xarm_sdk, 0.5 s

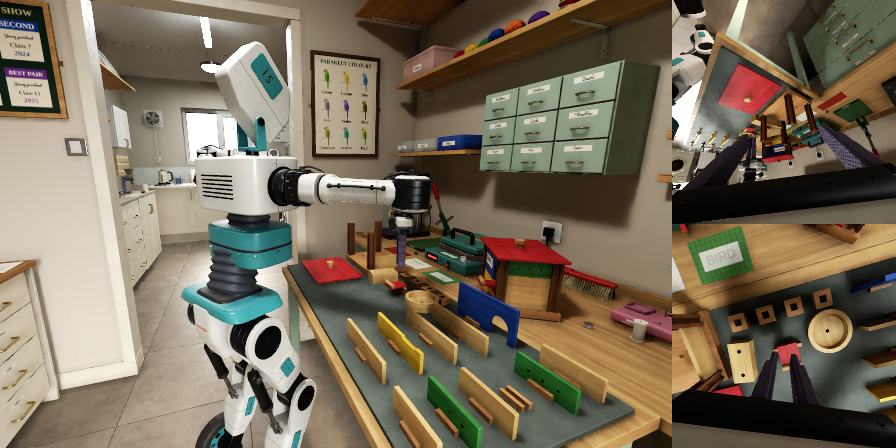R 362 -404 902, 1 0 -100, -83 -56 -1, 22. L 478 137 1095, 17 -71 -68, 97 23 0, 128. Base. Camera -559 -839 1240, 77 60 -20, 62 -79 0
right.set_servo_cartesian([361.8, -403.6, 901.5, -179.7, -0.3, -56.1])
right.set_gripper_position(145)
left.set_servo_cartesian([478.5, 137.0, 1094.8, -179.7, 47.0, 103.5])
left.set_gripper_position(850)
base.move(0.0, 0.0, 0.0)

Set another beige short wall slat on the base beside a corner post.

right.set_servo_cartesian([250.8, -507.8, 895.6, -180.1, -0.1, -75.0])
left.set_servo_cartesian([478.5, 137.1, 1094.7, -179.7, 46.9, 103.6])
